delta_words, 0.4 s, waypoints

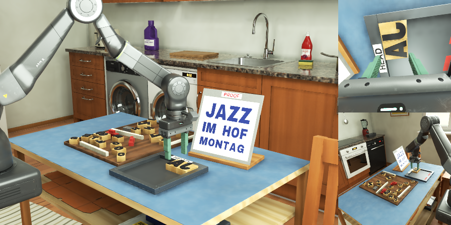R 17 470 1297, 0 100 0, -73 0 -68, 63. Base. Camera 530, 0 25 97, 100 1 0

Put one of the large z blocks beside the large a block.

R left 45 up 13 away 142 cw 15 open 5 B500500500
